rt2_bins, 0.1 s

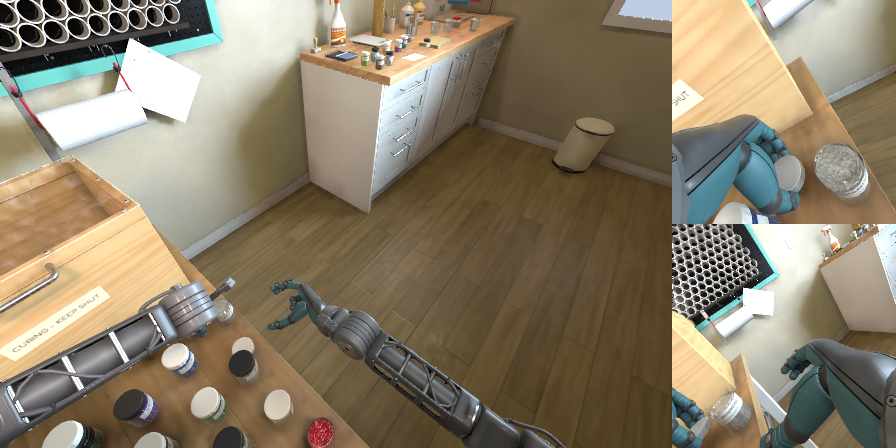R 610 24 41, 21 90 -38, 97 -23 0, 81, tips 15 -1 124, 24 95 126, 7 95 126, -10 40 66. L 613 214 41, 0 0 -100, -69 -72 0, 40, tips 14 -19 124, 23 -74 125, 7 -74 125, -10 -43 56. Base. Camera 238 -23 678, 67 -19 -71, -28 -96 0

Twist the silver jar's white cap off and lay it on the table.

0 128 128 128 128 128 128 40 128 128 128 128 128 128 128 128 128 128 128 128 128 129 123 128 128 128 189 128 128 128 128 128 128 128 128 128 128 128 128 128 128 128
